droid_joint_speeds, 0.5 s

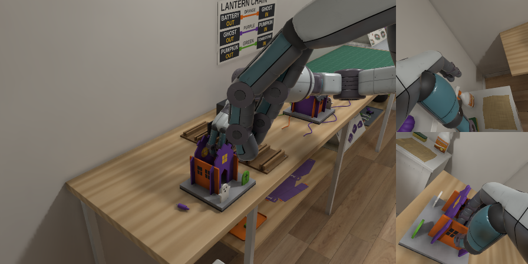R joints 83 40 -57 94 84 -62 -25, 771 -78 103, 5 11 -99, 39 91 11, 17, tips 21 39 153, 30 76 154, 5 77 154. L joints 43 91 26 110 94 -97 21, 503 545 525, 0 0 -100, -100 0 0, 119, tips 21 14 152, 30 -130 154, 6 -130 154. Torso joints 470. Base. Camera 528 810 667, 31 -83 -47, -94 -34 -2

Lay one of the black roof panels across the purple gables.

[0.10, 0.08, 0.07, 0.14, -0.05, -0.10, 0.28, 0.85, 0.000, 0.000, 0.000, 0.000, 0.000, 0.000, 0.000, 0.000, 0.000, 0.00, 0.00, 0.00, 0.00, 0.00, 0.00, 0.00, 0.00, 0.000, 0.000, 0.000, 0.000, 0.000, 0.000, 0.000, 0.000, 0.000, 0.000, 0.000, 0.000, 0.000]
